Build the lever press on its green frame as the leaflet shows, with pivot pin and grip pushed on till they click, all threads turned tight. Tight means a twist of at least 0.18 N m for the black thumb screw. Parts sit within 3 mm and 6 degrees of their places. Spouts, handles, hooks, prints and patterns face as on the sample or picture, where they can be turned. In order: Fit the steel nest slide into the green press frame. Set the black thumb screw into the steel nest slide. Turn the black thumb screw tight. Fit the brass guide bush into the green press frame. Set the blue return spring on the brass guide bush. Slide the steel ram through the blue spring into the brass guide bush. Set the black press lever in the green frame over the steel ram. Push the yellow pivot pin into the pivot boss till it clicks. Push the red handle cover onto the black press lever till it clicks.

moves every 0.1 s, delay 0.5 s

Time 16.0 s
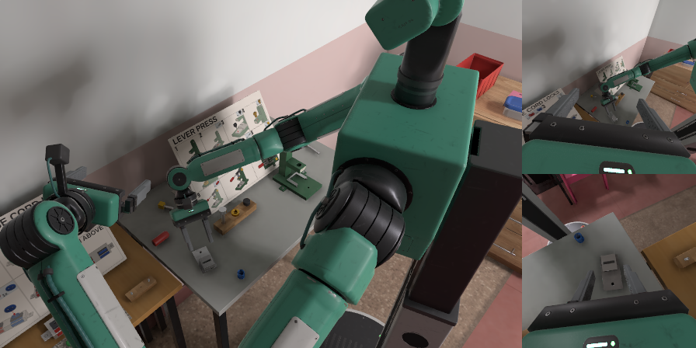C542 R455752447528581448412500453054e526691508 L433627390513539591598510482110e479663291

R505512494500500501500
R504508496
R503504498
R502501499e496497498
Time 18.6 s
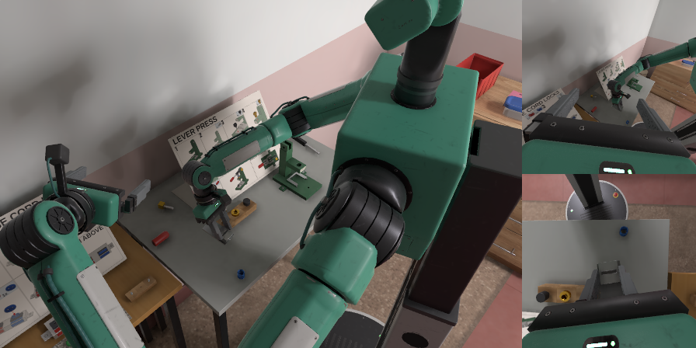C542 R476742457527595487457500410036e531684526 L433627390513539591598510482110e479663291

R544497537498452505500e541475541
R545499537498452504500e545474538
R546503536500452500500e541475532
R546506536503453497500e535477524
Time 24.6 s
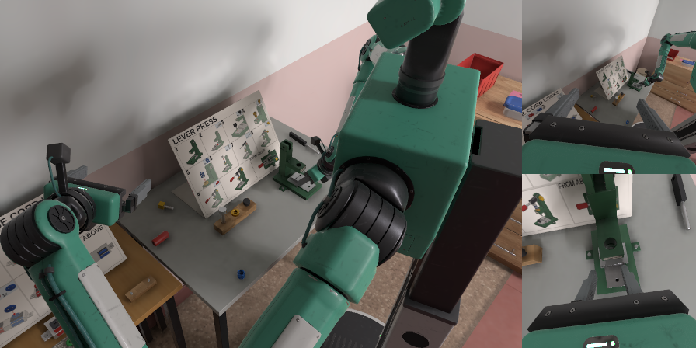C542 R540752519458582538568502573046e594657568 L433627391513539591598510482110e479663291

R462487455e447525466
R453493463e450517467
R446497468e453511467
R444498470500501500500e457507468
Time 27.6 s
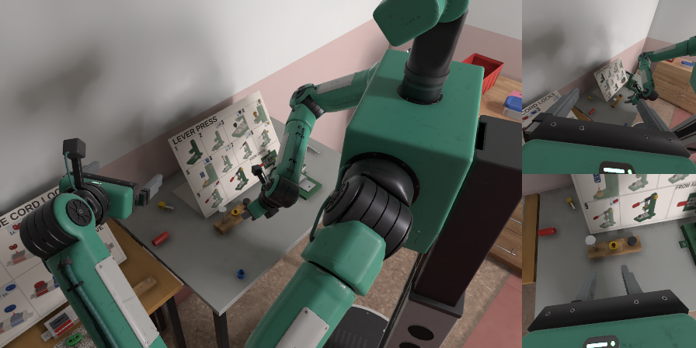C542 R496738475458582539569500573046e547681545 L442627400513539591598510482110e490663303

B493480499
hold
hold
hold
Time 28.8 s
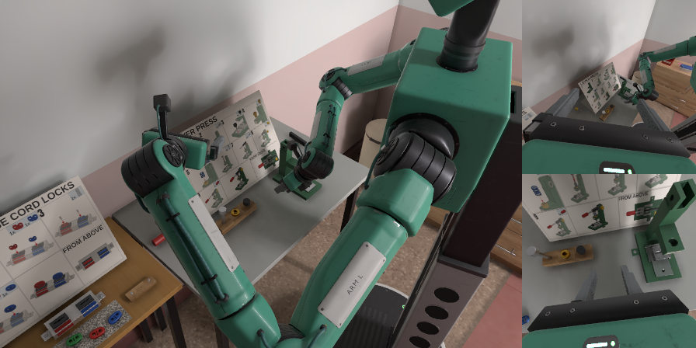C542 R519738499458582539569500572046e567682566 L464627424513539591598510482110e510663324

R485504501495500495497
R468508501489500488500
R453512500484499483500
R446513500482499481500
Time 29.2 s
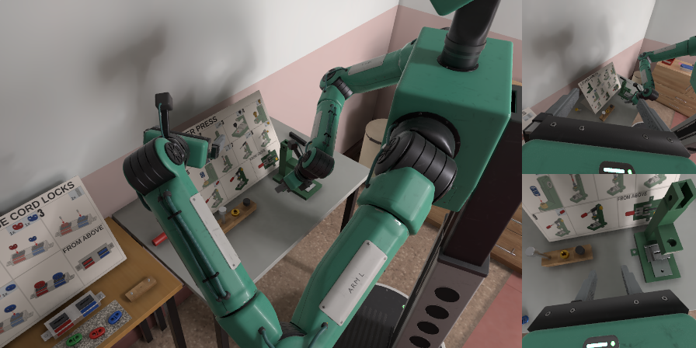C542 R519738499458582539569500572046e567682566 L464627424513539591598510482110e510663324

R447512500482500482500
R461507500486500486500
R478504499491499492500
R491501499496499497500
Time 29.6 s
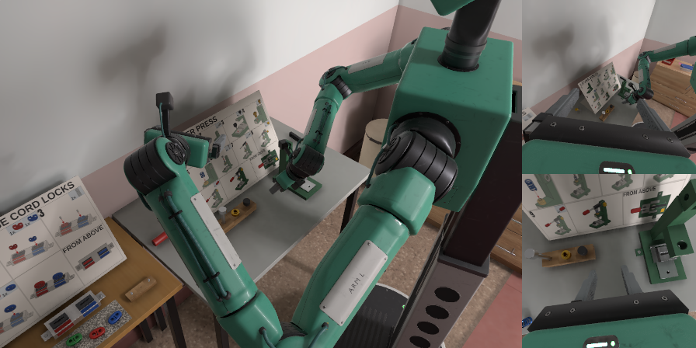C542 R512740499466588533569500572046e566680566 L465627424513539591598510482110e510663324

hold
hold
hold
R501504501
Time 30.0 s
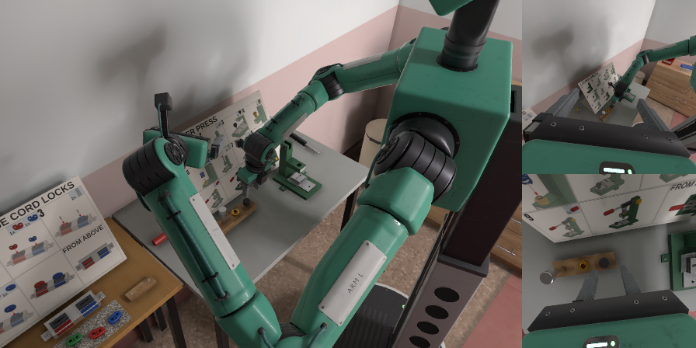C542 R489745499491599509569500573043e558677560 L464627424513539591598510482110e510663324

R501509501
R501516501
R500520502
R500521502
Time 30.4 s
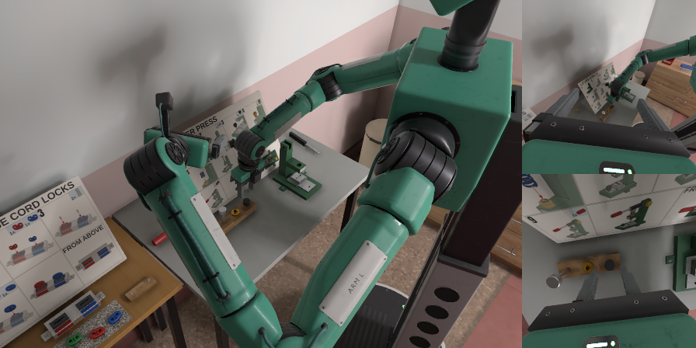C542 R488746499492599507568500573043e558677560 L465627424513539591598510482110e510663324

R500519502
R501513502
R501508501
hold
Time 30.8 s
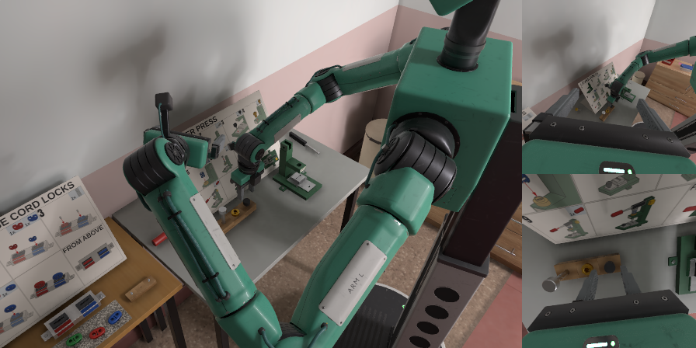C542 R488750499492599507568500573043e558678559 L464627424513539591598510482110e510663324

hold
hold
R501499501500500500473
hold
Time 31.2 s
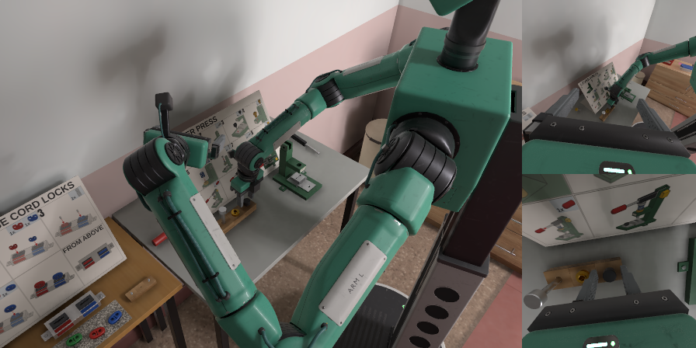C542 R487758500492599507568500573043e559682557 L464627424513539591598510482110e510663324

hold
hold
hold
hold
hold
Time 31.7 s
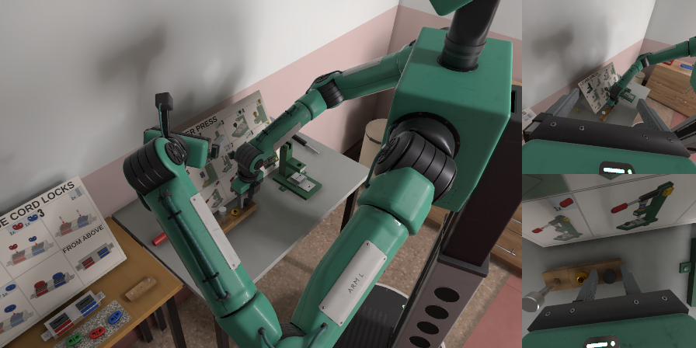C542 R487759500492599507568500573033e559682556 L464627424513539591598510482110e510663324

hold
R501496500
R501492500
R503485501
R507481501
R518481501
R532485502
R549492503
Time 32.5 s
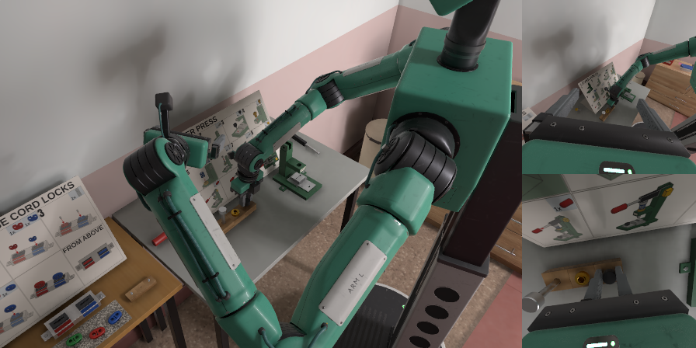C542 R487758500492599507568500573024e559681557 L464627424513539591598510482110e510663324

R561497504
R565499506
R564500510
R558501520
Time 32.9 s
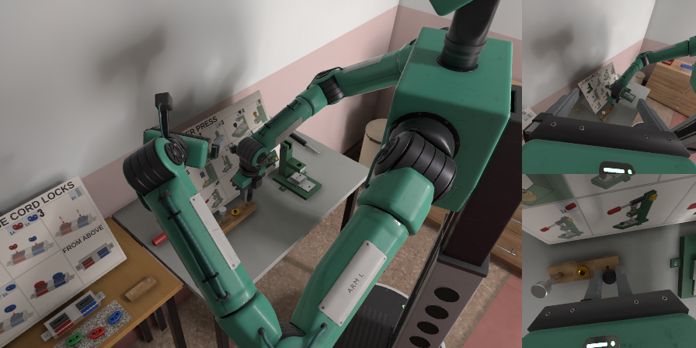C542 R492751500492599507568500573024e562680562 L464627424513539591598510482110e510663324

R553502532
R546503541
R539504544
R529508536
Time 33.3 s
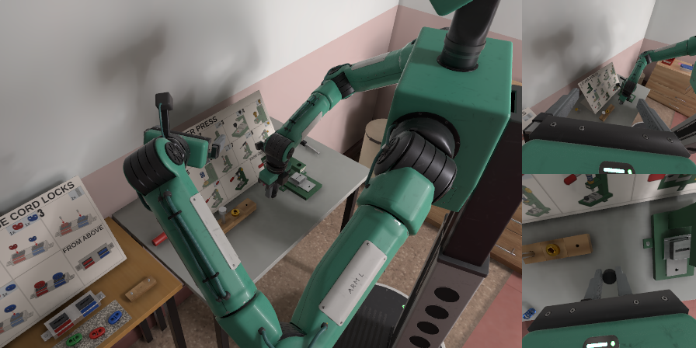C542 R516749502492599507568500573024e577681574 L465627424513539591598510482110e510663324

R519512524
R510511511
R504508504
hold
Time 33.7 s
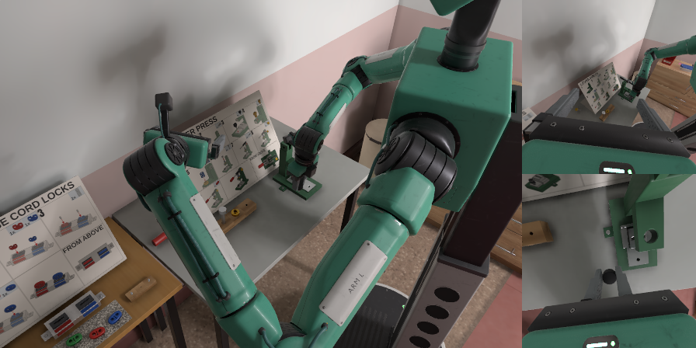C542 R537750515492599507568500573024e597677587 L464627424513539591598510482110e510663324

hold
hold
R500500500
R499501501
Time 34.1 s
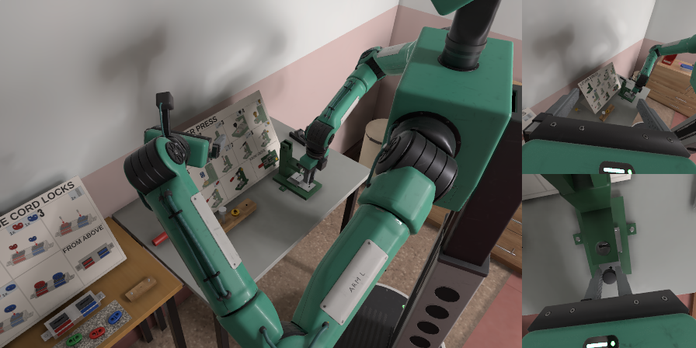C542 R544754524492599507568500573024e603675590 L465627424513539591598510482110e510663324

R499502502499500500500
R499504502
R500506501
R501507500
R501506500
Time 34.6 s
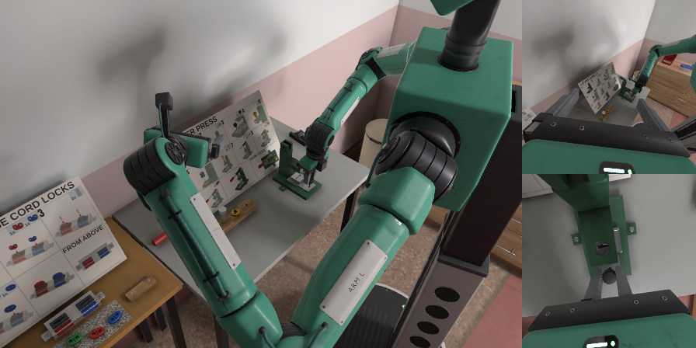C542 R544755524492599507568500573024e603675590 L464627424513539591598510482110e510663324

R501508501
hold
hold
R501506501
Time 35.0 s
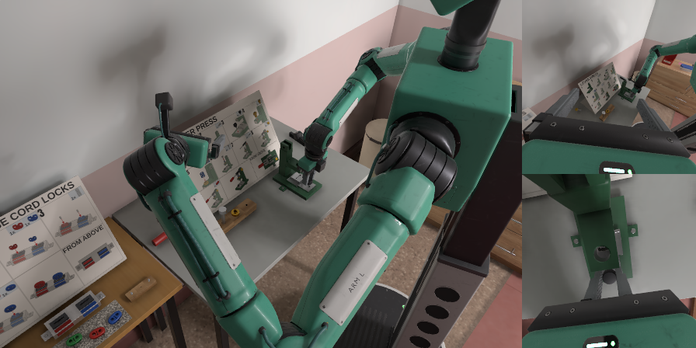C542 R543757524492600506568500573024e603675590 L464627424513539591598510482110e510663324

R501504501
R501500501
R501494500
R501491500
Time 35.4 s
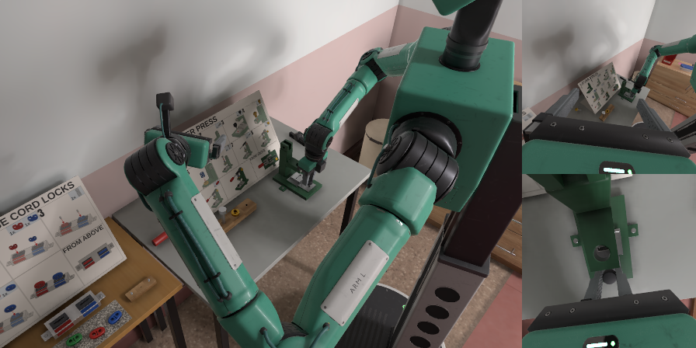C542 R543757524492599507568500573024e603675590 L465627424513539591598510482110e510663324

R501493500
hold
hold
hold
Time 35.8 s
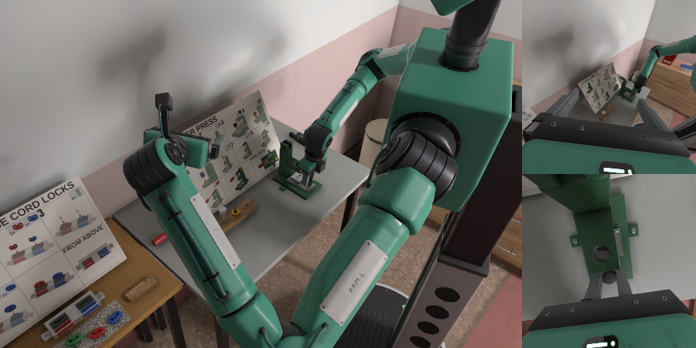C542 R543758524493600506568501573024e603675590 L464627424513539591598510482110e510663324

hold
hold
R502502501
R502504501
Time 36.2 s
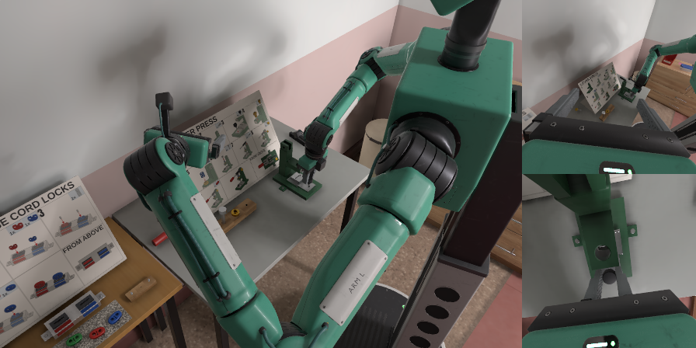C542 R543755524492599506568501573024e603675590 L465627424513539591598510482110e510663324

R501507501
R501508500
R501506500
R501504500
hold
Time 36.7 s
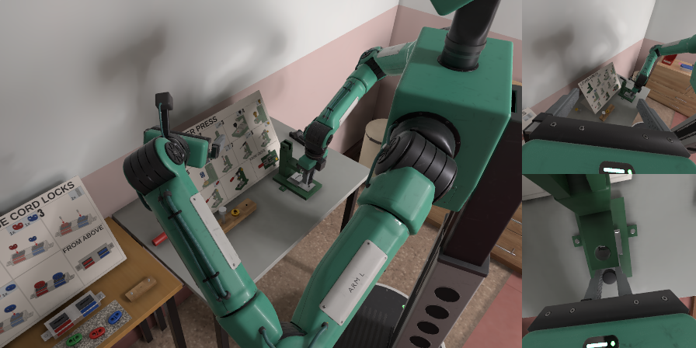C542 R543756525492600506568501573024e604675590 L464627424513539591598510482110e510663324

hold
R501501501500508501500
R502501501500518501500
R502501501499533500500
